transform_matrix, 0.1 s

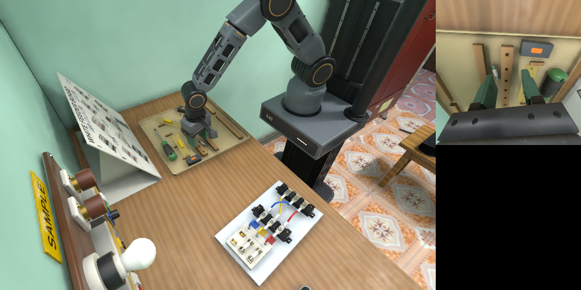R 485 -111 862, 0 1 -100, 98 20 1, 45. Base. Camera 796 447 1484, -41 -56 -72, -81 58 0
matrix: -0.198 0.980 0.004 0.485 0.980 0.198 0.010 -0.111 0.009 0.006 -1.000 0.862; gripper: 0.045
base: 0.000 0.000 0.000

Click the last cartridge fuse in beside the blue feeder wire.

matrix: -0.198 0.980 0.004 0.484 0.980 0.198 -0.002 -0.117 -0.002 0.003 -1.000 0.849
